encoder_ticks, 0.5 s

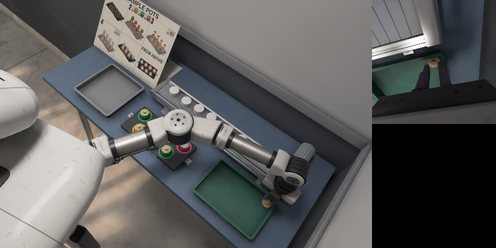R joints 37 97 93 57 82 92 104, 517 -600 50, -1 1 -100, -30 -96 -1, 20. Torso joints 624. Base. Camera 39 -418 1004, 54 18 -82, 42 -91 8
2463,3146,3107,2698,2985,3089,3227,20,624,0,0,2048

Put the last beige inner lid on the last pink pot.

2461,3140,3112,2707,2991,3081,3219,15,624,0,0,2048
